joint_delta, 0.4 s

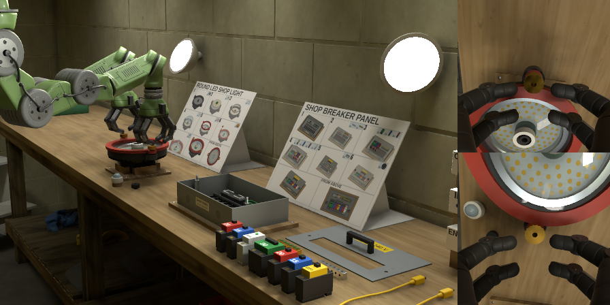R joints -22 32 59 14 47 -130 56, 604 16 121, 0 0 -100, 97 23 0, 35, tips 18 -26 130, 18 26 130, -18 25 130, -18 -26 130. L joints 6 19 59 36 119 149 -60, 604 250 120, 0 -1 -100, 99 12 0, 36, tips 18 26 131, 18 -26 130, -18 -26 130, -18 26 131. Torso joints 698. Base. Camera -240 -1791 544, 51 83 -22, 85 -53 0

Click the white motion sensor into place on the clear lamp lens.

R532335663578600361334504t500498500i500502500m500503500r500498500 L512430630544442517289500t500500500i500500500m500501500r500499500 T502 B500500500
